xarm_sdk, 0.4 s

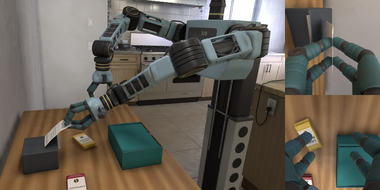R 510 -105 168, 0 0 -100, -100 1 0, 61, tips 19 -39 131, 19 38 131, -19 39 131, -19 -39 130. L 661 48 146, 91 2 -42, 42 1 91, 0, tips 19 6 131, 19 -6 130, -19 -6 130, -19 6 130. Base. Camera 699 825 484, -36 -89 -29, -93 36 5
right.set_servo_cartesian([510.1, -105.1, 168.4, 180.0, -0.1, -90.5])
right.set_gripper_position(465)
right.move_thumb(18.9, -39.0, 130.7)
right.move_index(18.6, 38.4, 130.7)
right.move_middle(-18.6, 38.8, 130.8)
right.move_ring(-18.6, -38.9, 130.4)
left.set_servo_cartesian([661.2, 47.9, 146.3, 115.0, 0.3, 91.2])
left.set_gripper_position(0)
left.move_thumb(18.7, 5.9, 130.6)
left.move_index(18.6, -6.0, 130.1)
left.move_middle(-18.6, -5.6, 129.9)
left.move_ring(-18.6, 6.3, 130.4)
base.move(0.0, 0.0, 0.0)

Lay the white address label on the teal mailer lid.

right.set_servo_cartesian([510.2, -105.2, 168.2, 179.9, -0.1, -90.5])
right.set_gripper_position(468)
right.move_thumb(18.8, -39.2, 130.7)
right.move_index(18.6, 38.7, 130.7)
right.move_middle(-18.6, 39.5, 130.8)
right.move_ring(-18.6, -39.3, 130.4)
left.set_servo_cartesian([656.5, 48.1, 167.4, 114.9, 0.2, 91.2])
left.move_thumb(18.7, -1.8, 127.1)
left.move_index(18.6, 3.9, 125.1)
left.move_middle(-18.6, 4.1, 125.1)
left.move_ring(-18.6, -4.4, 125.0)
base.move(-0.1, 0.1, 0.0)
